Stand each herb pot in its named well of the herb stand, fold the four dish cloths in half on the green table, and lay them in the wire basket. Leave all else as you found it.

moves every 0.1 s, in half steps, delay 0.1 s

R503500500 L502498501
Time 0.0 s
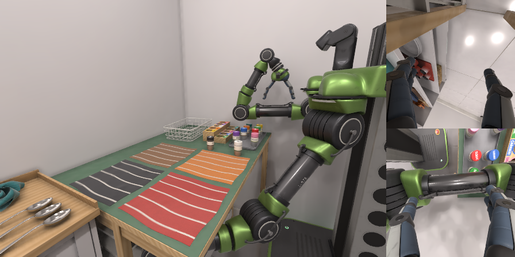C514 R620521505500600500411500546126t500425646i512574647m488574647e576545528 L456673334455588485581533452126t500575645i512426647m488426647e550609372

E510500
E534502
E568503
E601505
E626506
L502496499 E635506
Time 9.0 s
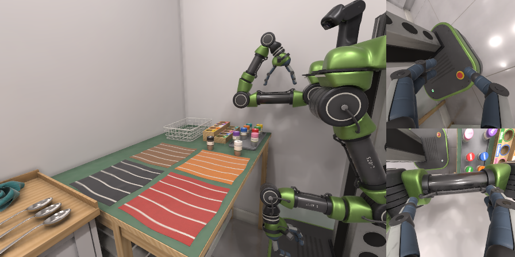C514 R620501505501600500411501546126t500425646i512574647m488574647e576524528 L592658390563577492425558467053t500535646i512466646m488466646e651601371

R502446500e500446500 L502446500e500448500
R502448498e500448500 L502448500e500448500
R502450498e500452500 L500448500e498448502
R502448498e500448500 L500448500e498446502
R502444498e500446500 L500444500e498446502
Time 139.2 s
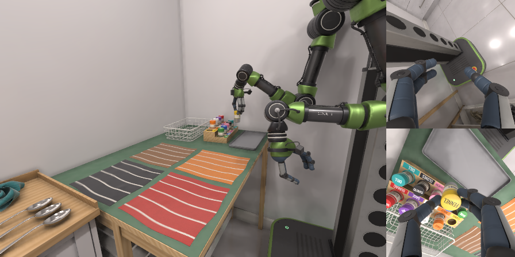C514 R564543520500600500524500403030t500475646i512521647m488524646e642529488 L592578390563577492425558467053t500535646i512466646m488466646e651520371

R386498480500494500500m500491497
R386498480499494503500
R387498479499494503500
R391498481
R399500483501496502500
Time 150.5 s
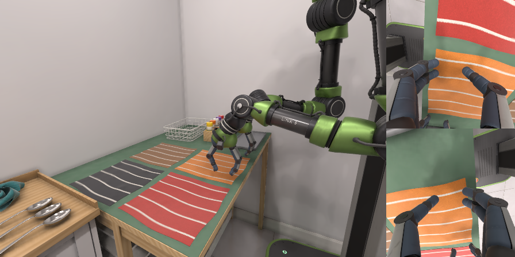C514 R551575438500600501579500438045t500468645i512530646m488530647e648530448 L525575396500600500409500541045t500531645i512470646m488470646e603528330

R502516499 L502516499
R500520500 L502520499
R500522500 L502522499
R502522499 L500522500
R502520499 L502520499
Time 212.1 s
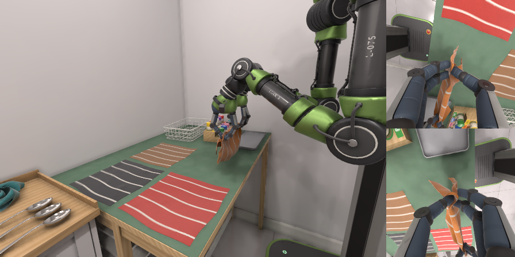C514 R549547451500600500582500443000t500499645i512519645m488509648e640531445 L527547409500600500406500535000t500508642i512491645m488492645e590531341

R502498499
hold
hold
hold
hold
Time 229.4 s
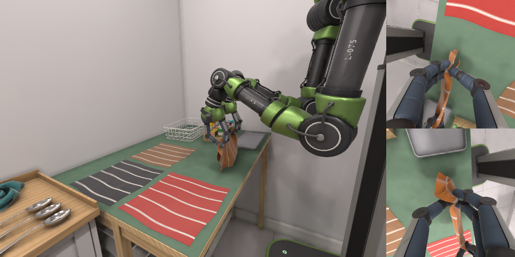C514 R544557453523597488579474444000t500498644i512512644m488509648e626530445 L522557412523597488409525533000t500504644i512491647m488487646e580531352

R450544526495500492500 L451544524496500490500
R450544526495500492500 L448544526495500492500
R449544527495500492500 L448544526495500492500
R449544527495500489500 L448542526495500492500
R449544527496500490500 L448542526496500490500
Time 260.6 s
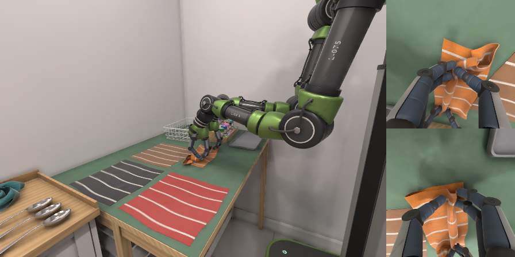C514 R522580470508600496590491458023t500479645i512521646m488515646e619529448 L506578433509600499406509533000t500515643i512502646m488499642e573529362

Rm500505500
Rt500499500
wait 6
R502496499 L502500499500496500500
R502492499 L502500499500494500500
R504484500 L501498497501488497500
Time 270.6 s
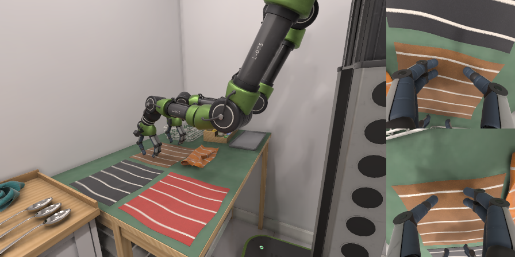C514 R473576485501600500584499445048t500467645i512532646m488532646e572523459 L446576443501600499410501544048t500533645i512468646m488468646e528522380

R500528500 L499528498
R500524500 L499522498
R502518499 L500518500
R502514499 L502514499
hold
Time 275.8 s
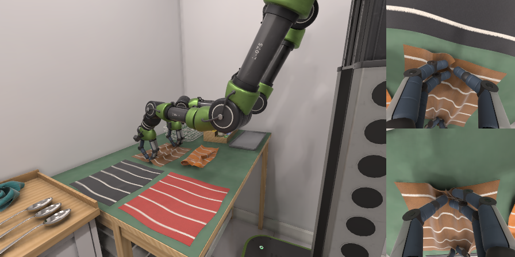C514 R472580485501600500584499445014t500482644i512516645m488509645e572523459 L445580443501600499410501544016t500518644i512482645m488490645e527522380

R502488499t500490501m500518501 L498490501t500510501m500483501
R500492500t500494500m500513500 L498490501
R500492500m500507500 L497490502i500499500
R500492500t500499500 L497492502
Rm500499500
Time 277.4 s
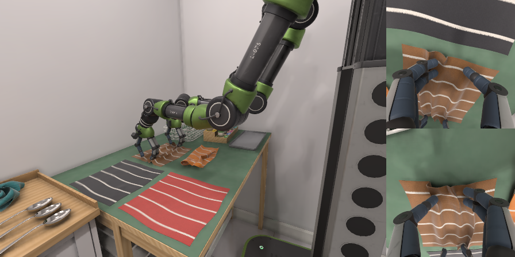C514 R472578485501600500584499445044t500469646i512530646m488529647e571523459 L444578444501600499410501544047t500532645i512469646m488469647e526521381

R503508498t500505500i500496500m500496500 L512508497t500495499i500504499m500504499
R503512498t500503499i500499500 L510510496t500501500i500499500m500500501
R503512498t500508498i500494499m500493498 L506512499t500500501i500500501m500499500
R502514499t500502500i500499500m500498500 L503512498t500501501i500499501m500499500
R502512499t500504499i500497499m500496499 L502512499
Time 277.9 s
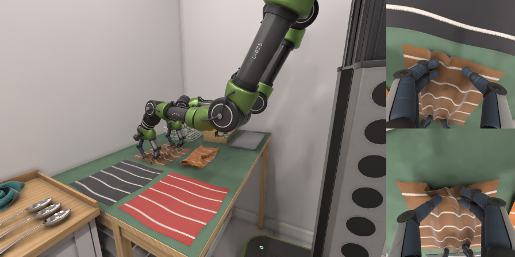C514 R472580484501600499584499445031t500476644i512525646m488523646e572523459 L445580444501600499410501544043t500531645i512470647m488471647e527521381

Rt500505499i500495499m500496499
Rt500504500i500497500m500497500
Rt500501500i500499500 Lt500501500
Rt500499501i500500501 L502504499499500498500
hold
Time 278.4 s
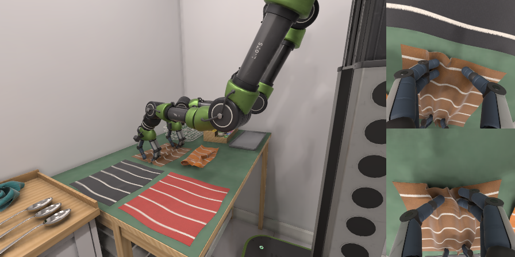C514 R472581484501600500584499445025t500480644i512523645m488521646e572523459 L445581444501600500410501544043t500530645i512471647m488471646e527521381

hold
L503504498
Rt500502500i500498500m500498500 Lt500496500i500505500m500505500
Rt500505499i500495499m500495499
Lt500495500i500505500
Rt500505499i500495499m500495499 Lt500501500i500505500m500505500
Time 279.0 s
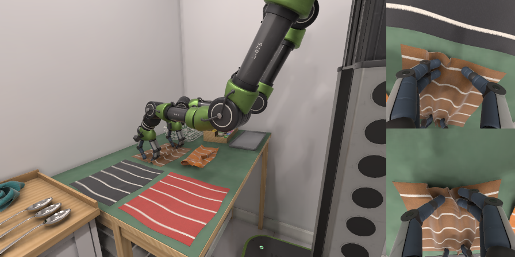C514 R472581484501600499584499445021t500482644i512522646m488519646e572523459 L445581444501600499410501544038t500529645i512474647m488475646e527521381

Ri500495499m500496499 Lt500501500i500505500m500505500
Rt500503499i500494499 Li500505500
Rm500497499 Li500505500m500505500
Rt500502500m500498500 Li500506500m500505500
Rt500502500i500496500m500498500 Li500506500m500505500
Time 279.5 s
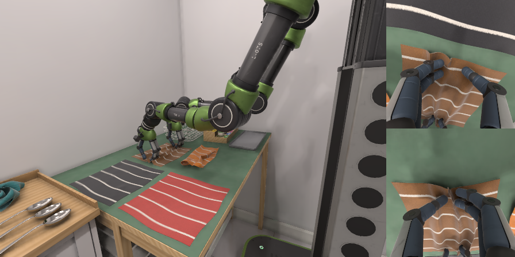C514 R472582484501600499584499445012t500486643i512518645m488514645e572523459 L445581444501600499410501544034t500530645i512480647m488480647e527521381

Li500506500m500505500
Rt500502500i500496500m500498500 Li500504499m500505500
Rt500502500m500498500 Li500502499m500505500
Rt500502500i500496499m500498500 Lm500505500
Rt500502500i500495499m500498500 Lm500506500
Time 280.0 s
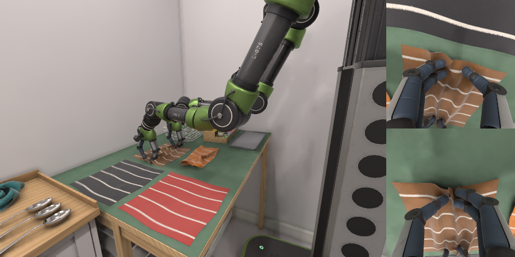C514 R472581484501600499584499445009t500489643i512517646m488512645e571523459 L445581444501600499410501544029t500530645i512483647m488488647e527521381

Rt500502499m500498500 Lm500505500
Rt500502499i500495499m500497499 Lm500506500
Rt500502499 Lm500506499
Rt500502500 Lm500504499
Rm500499500 Lt500496499i500503499m500504498
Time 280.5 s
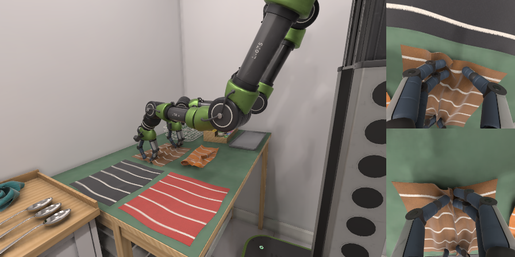C514 R472582484501600500584499445004t500491643i512513645m488510644e571523459 L445581444501600499410501544026t500531645i512483647m488493647e527521381

Rm500499500 Lt500493498i500505498m500505497
Ri500497499 Lt500492498i500506498m500505497
Rt500502500m500498500
Ri500496500 Lm500502500
Lt500496500i500502500m500502500
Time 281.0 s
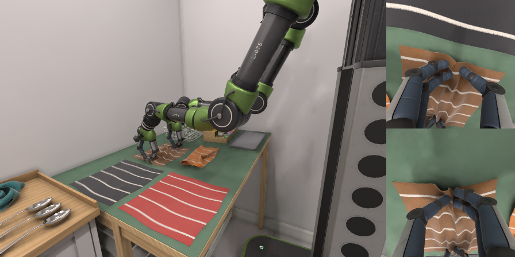C514 R472581484501600500584499445003t500492643i512513645m488510645e572523459 L445581444501600499410501544015t500525644i512488645m488498644e527521381

Ri500495499m500497499
Rt500502499 Lt500496500i500502500m500502500
Rt500503499 L502502499i500502500m500502500
Li500502500
Lt500496499i500502500m500503499
Lt500495499
Li500502500m500503499
hold
Lm500504499
hold
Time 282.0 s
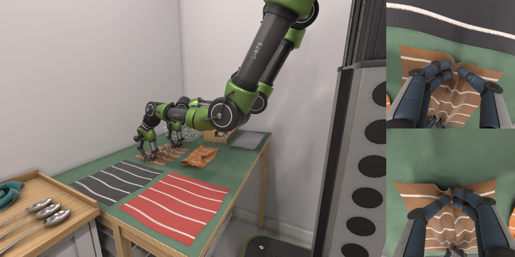C514 R472581484501600500584499445002t500492643i512513646m488509645e572523459 L445581444501600499410501544009t500521644i512493645m488499646e527521381

Lt500496500i500501500
Lm500505498
hold
Lt500495499i500502499
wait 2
Lm500504499
hold
Lm500502500
Lt500497499i500502500
hold
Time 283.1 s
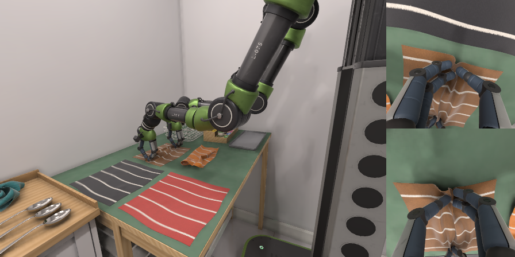C514 R472581484501600500584499445002t500492643i512513646m488509645e572523459 L445581444501600499410501544002t500518643i512495645m488504645e527521381

Lm500502499
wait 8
Rt500507497i500492498m500494498 Lt500492498i500505498m500505497
Rt500511495i500488496m500490497 Lt500488496i500508497m500509496
Rt500511494m500490496 Li500508496m500509495
Rt500511494i500490496m500490496 Lt500488496i500507497
hold
hold
hold
Li500507497
R502496499 L502498499
R502494499 L502494499
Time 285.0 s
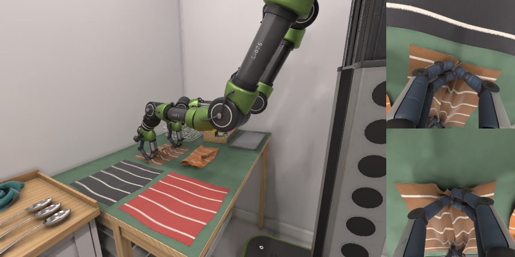C514 R472581484501600499584499445000t500493643i512509645m488508645e572523459 L445581444501600499410501544000t500516643i512498644m488504645e527521381

R502490499 L500492500
R502488499t500511495 L499488503
R500482500 L499482503t500488495
R500476500 L501476502
R500470500 L501470502
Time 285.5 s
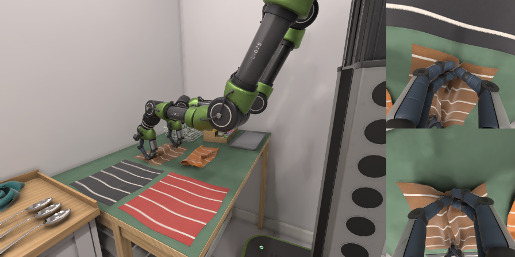C514 R472579484501600500584499445000t500494643i512509645m488507645e572523459 L445579444502600499410502544000t500515643i512500643m488503645e526521381

R502468499 L501466502
R500468500 L501468502
R500472500 L501472502
L501482502
R502490499
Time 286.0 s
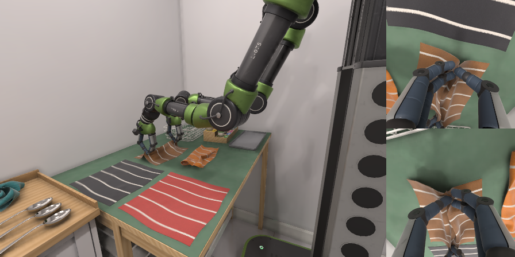C514 R472573484501600500584499445000t500494643i512509645m488507645e571523459 L445574445501600499410502544000t500515643i512500643m488503645e526521382

hold
L502498499
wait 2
R503490501 L503488498
R504478500499498498500 L505478497
R507458500 L510458496499498498500
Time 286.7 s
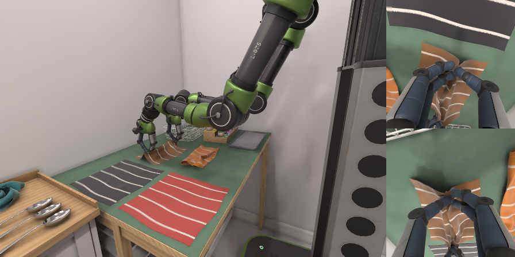C514 R472573484501600500584499445000t500494643i512509645m488507645e571523459 L445573445501600499410502544000t500515643i512500643m488503645e526521382

R509442499498496497500 L513446494498496497500
R511434498498496497500 L516434492498496497500
R512432497498496497500 L520432490498496497500
R517434494497496495500 L526434486497496495500
R525440491497496495500 L536440482497494495500
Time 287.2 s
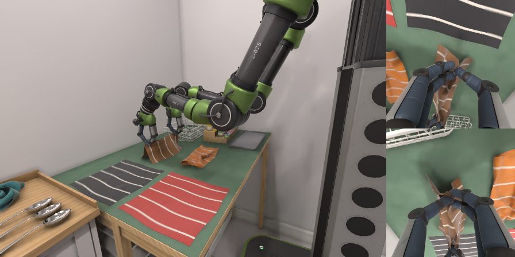C514 R474562484503600498585496447000t500494643i512509645m488507645e570522460 L447562444503600498409503542000t500515643i512500643m488503645e527521382

R530448488496494493500 L547448477496494493500
R534458486496494493500 L556458472496492493500
R536464487496494493500 L562464471496492493500
R538468485496494493500 L562468468496492493500
R538470485496494493500 L564470470496492493500
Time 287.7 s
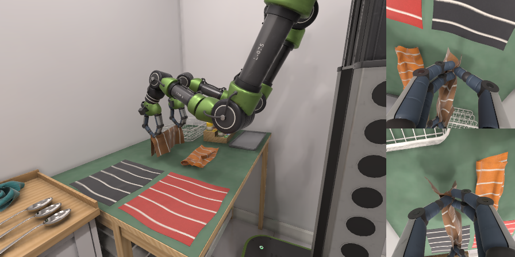C514 R479551482507600496587491451000t500494643i512509645m488507645e571523460 L457551439507600496408508537000t500515643i512500643m488503645e530523380

R537474484497494492500 L561474469496494493500
R532478487 L552478474496494493500
R524484490498496497500 L538484481
L521490489
R506496499499498498500
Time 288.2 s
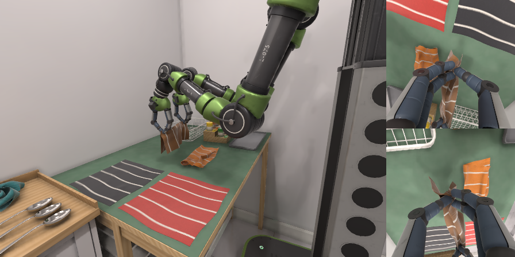C514 R486546479512599494588487454000t500494643i512509645m488507645e573524459 L468546433512599494406513533000t500515643i512500643m488503645e535525377

hold
hold
R502498499
hold
hold
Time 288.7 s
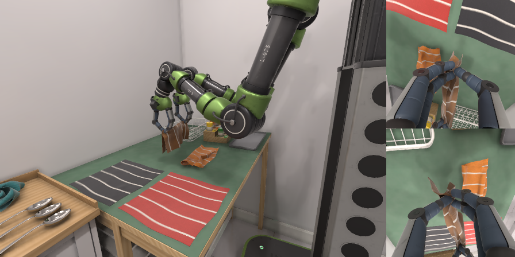C514 R487546479512599494588486455000t500494643i512509645m488507645e573524459 L469546433512599494406514532000t500515643i512500643m488503645e536525376

hold
hold
hold
hold
hold
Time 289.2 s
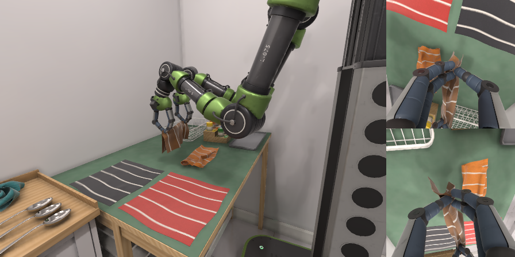C514 R487546479512599494588486455000t500494643i512509645m488507645e573524459 L469546433512599494406514532000t500515643i512500643m488503645e536525376

hold
hold
hold
hold
hold
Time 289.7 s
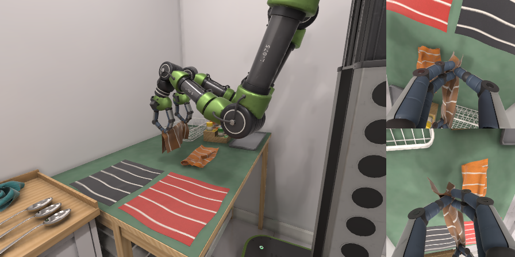C514 R487546479512599494588486455000t500494643i512509645m488507645e573524459 L469546433512599494406514532000t500515643i512500643m488503645e536525376

hold
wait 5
R506506501499500498500 L506506499499500498500
R511514503500500496500 L510516501498498497500
R518532505497500492500 L515532505497498492500
R517544508498500489500 L515544509498496489500
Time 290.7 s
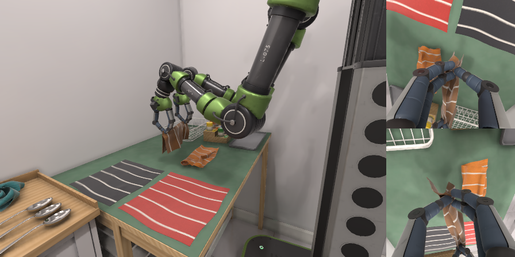C514 R488547479514599493588485455000t500494643i512509645m488507645e574524459 L470547433514599493406515532000t500515643i512500643m488503645e536525376

R506554513497500488500 L504552514497498488500
R489556516497500488500 L487556517497498488500
R471554521497500488500 L468552520495500489500
R459548521496500490500 L458550519495500489500
R452544521496500490500 L451544519496500490500
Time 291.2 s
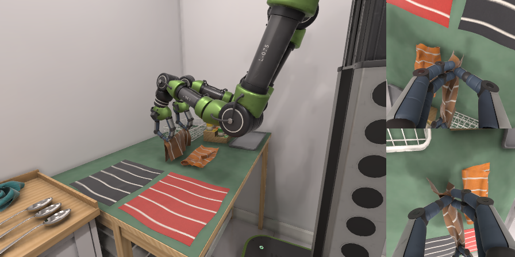C514 R487557482522597491586477456000t500494643i512509645m488507645e572523461 L470557436522597491408523530000t500515643i512500643m488503645e534524378

R449542520496500490500 L451544519496498490500
R449542520497500492500 L451542519497500492500
R449542520497500492500 L451542519497500492500
R449542520496500493500 L449542520497500492500
R450542522496500493500 L449542520497500492500
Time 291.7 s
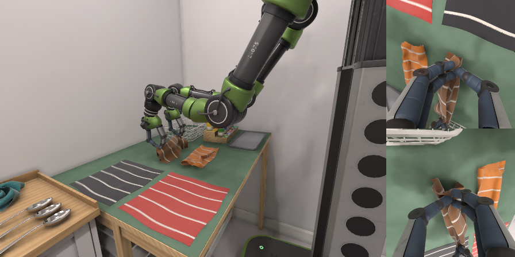C514 R477567486529595489584469456000t500494643i512509645m488507645e560516464 L459567440529595488410531529000t500515643i512500643m488503645e524519385

R452540521497500492500 L449540520497500492500
R452536521497500492500 L451536519497500492500
R452528518 L452528518
R455522519 L454520517
R465514515 L464514513
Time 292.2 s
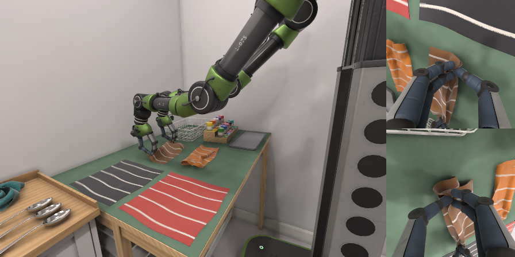C514 R465576491535592486582462457000t500494643i512509645m488507645e541499470 L447576445535592486412538529000t500515643i512500643m488503645e509506394

R474508512 L473508510
R487502506 L485504507
hold
hold
hold
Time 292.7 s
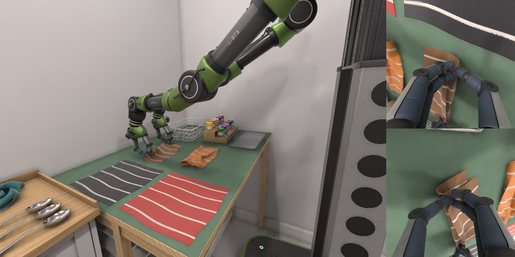C514 R460578493535593486582462457000t500494643i512509645m488507645e534491472 L442578447535593486412538529000t500515643i512500643m488503645e505501397

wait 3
R506496499 L502496496
R508494497
hold
L503498498
L503498498
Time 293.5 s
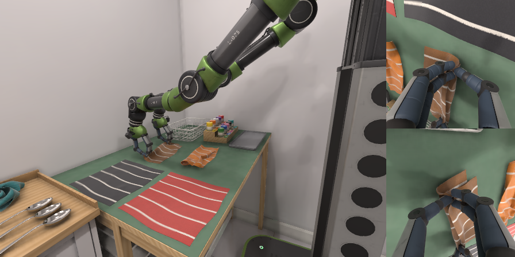C514 R460578493535593486582463457000t500494643i512509645m488507645e535492472 L442578447535593486412537529000t500515643i512500643m488503645e505501397

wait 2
Rt500510495 Lt500489496m500509495
Rt500502499i500498499m500498499 Lt500495498i500497500m500499498
Rt500486502i500512501m500513501 Lt500508501i500481503m500482502
Rt500476503i500521502m500521502 Lt500516502i500476503m500470502
Rt500475503i500521502m500523502 Lt500518503i500478503m500472502
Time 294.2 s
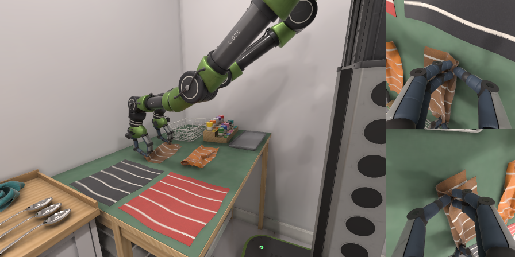C514 R460578493535593486582463457008t500488644i512513645m488512645e535492472 L442578447535593486412537529007t500517643i512491645m488495645e505501397

Rt500484501m500515501 Li500483501m500479501
Rt500494500i500506500 Lm500489500
hold
hold
hold
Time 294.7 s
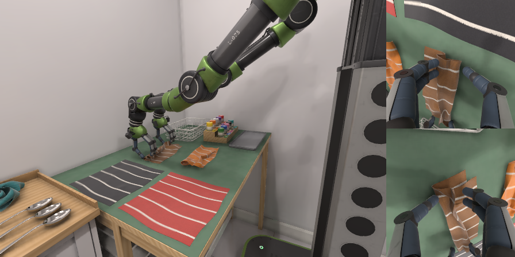C514 R460578493535593486582463457045t500468646i512531647m488531647e535492472 L442578447535593486412537529046t500532646i512470647m488470647e505501397

hold
hold
hold
hold
L502496499
R504490500501500502500 L502488499499500503500
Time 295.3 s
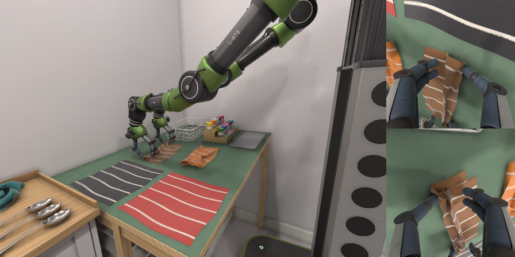C514 R460578493535593486582463457046t500468645i512531647m488531647e535492472 L442578447535593486412537529046t500532646i512469647m488469647e505501397

R504480500503500505500 L503480498501500506500
R506468499503500508500 L505470497503500508500
R510462496504500510500 L508464495504500510500
R515458493505502511500 L512460493505500511500
R521460492507502515500 L517460489507500515500
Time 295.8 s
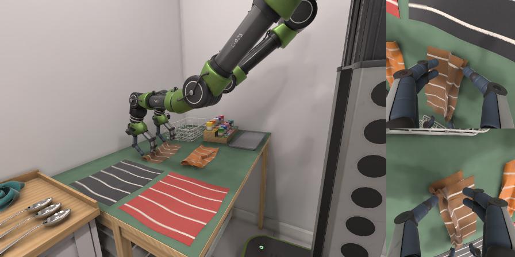C514 R461573493531594488584467457046t500468645i512531647m488531647e540499471 L442573447530594487410533529046t500532646i512469647m488469647e508505395

R534456486509506518500 L527456483507502519500
R548452479509506522500 L540452477509502522500
R555450475510508524500 L547450473510502524500
R555452475510508524500 L548454472510502524500
R544462480509508518500 L537462477507502519500
